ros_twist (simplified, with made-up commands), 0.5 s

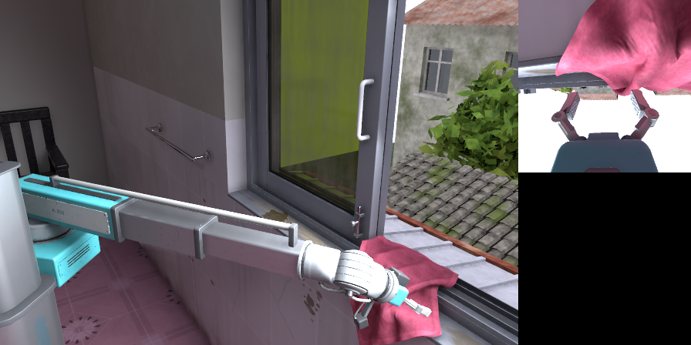R -60 -1023 965, 45 -69 -57, 84 54 0, 70. Camera -899 -886 1555, 91 23 -34, 24 -97 -1

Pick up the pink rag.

twist: {linear: {x: 0.000, y: 0.000, z: -0.004}, angular: {x: 0.00, y: 0.00, z: 0.00}}
gripper: {position: 0.070}
